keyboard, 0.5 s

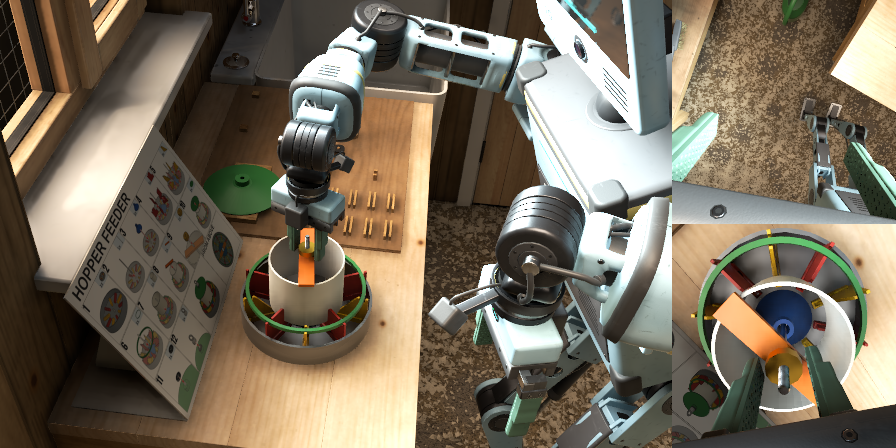R -16 914 957, 0 100 -1, 87 -1 -49, 37. L 201 685 521, 0 100 0, -15 0 99, 110. Base. Camera 1082, 2 67 74, 100 -4 0

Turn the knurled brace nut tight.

R> q60 j1
